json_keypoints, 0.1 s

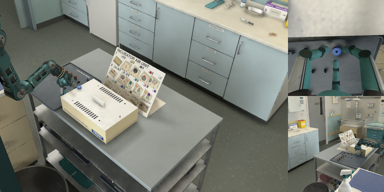R 440 13 38, 0 -3 -100, -83 56 -2, 43, tips 0 -30 153, 26 15 153, -26 15 153. Base. Camera -417 -1290 1308, 60 47 -65, 64 -76 4
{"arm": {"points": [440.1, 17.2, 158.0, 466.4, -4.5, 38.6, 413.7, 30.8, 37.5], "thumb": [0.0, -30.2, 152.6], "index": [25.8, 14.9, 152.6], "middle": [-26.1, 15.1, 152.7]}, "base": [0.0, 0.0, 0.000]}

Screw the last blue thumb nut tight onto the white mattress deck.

{"arm": {"points": [438.0, 16.9, 142.9, 460.3, -2.2, 23.5, 415.3, 28.0, 22.5], "thumb": [0.0, -26.0, 152.6], "index": [21.4, 12.3, 152.6], "middle": [-21.7, 12.4, 152.7]}, "base": [0.1, 0.0, 0.000]}
